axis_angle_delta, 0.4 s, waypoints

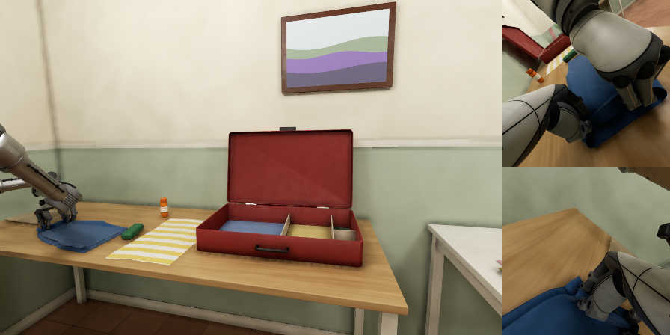R 545 200 18, 0 0 -100, 0 100 0, 2, tips 16 32 134, 25 49 134, 5 51 135, -11 52 131. L 663 200 20, 0 0 -100, 0 100 0, 1, tips 19 -51 132, 25 -68 135, 6 -68 134, -12 -64 131. Base. Camera -449 -1246 509, 95 29 -14, 28 -96 -2

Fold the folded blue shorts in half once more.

right position: -0.1 0.0 1.8; rotation: 0.78 0.57 -0.26 0.3; gripper: 0.0; thumb: 0.5 3.8 -1.6; index: -0.6 -1.8 -1.0; middle: 0.1 -1.1 -0.6; ring: 0.0 0.0 0.0
left position: 0.0 0.1 1.7; rotation: 0.95 0.21 0.22 0.2; gripper: 0.0; thumb: 0.3 -2.7 -1.5; index: -0.2 1.9 -0.7; middle: 0.0 0.8 -0.3; ring: 0.0 0.0 0.0
